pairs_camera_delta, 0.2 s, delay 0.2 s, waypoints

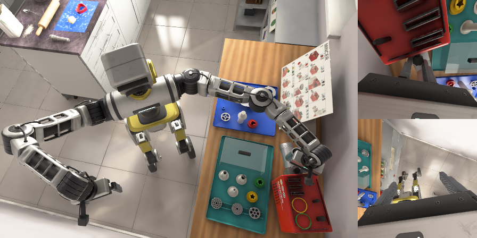R -265 267 805, 9 42 90, -95 32 -5, 110. L 525 221 1015, 9 44 89, -85 -43 30, 26. Base. Camera 2076, -9 -42 -90

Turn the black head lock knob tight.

R: position x=+0 y=+0 z=-1 | L: position x=-3 y=+0 z=+0 rotation rx=-1.5 ry=-7.0 rz=-15.1 grip=+4 | base forward=+0 left=+0 turn_left=+0.0
